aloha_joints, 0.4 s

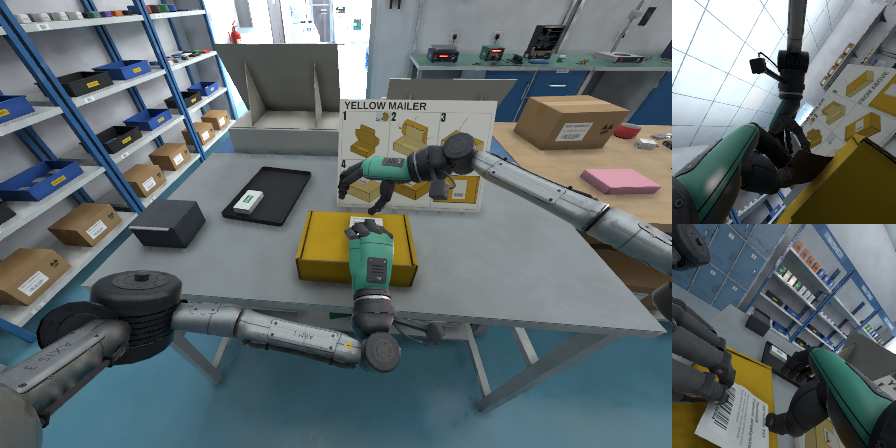R joints 80 33 -74 76 120 -46 -54, 593 9 135, 10 40 -91, 22 88 42, 60, tips 15 9 125, 21 84 125, 4 85 125, -12 85 122, -28 87 109. L joints 63 20 -100 107 -50 -101 82, 505 -13 119, 90 24 -37, -41 15 -90, 0, tips 15 -42 124, 21 -53 125, 5 -51 126, -12 -47 121, -27 -49 109. Torso joints 236. Base. Head 6 35. Camera 146 9 474, 73 8 -67, 10 -99 -1
[1.105, 0.344, -1.738, 1.872, -0.881, -1.768, 1.435, 0.00, 0.015, -0.042, 0.124, 0.021, -0.053, 0.125, 0.005, -0.051, 0.126, -0.012, -0.047, 0.121, -0.027, -0.049, 0.109, 1.401, 0.582, -1.296, 1.332, 2.094, -0.801, -0.940, 0.62, 0.015, 0.009, 0.125, 0.021, 0.084, 0.125, 0.004, 0.085, 0.125, -0.012, 0.085, 0.122, -0.028, 0.087, 0.109, 0.236, 0.000, 0.000, 0.000, 0.102, 0.608]

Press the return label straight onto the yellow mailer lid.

[1.083, 0.343, -1.736, 1.873, -0.862, -1.763, 1.431, 0.00, 0.015, -0.054, 0.118, 0.020, -0.045, 0.122, 0.004, -0.046, 0.123, -0.012, -0.047, 0.121, -0.027, -0.049, 0.109, 1.365, 0.555, -1.297, 1.313, 2.078, -0.775, -0.963, 0.62, 0.015, 0.010, 0.125, 0.021, 0.084, 0.125, 0.004, 0.084, 0.125, -0.012, 0.085, 0.122, -0.028, 0.087, 0.109, 0.236, 0.000, 0.000, 0.000, 0.104, 0.608]
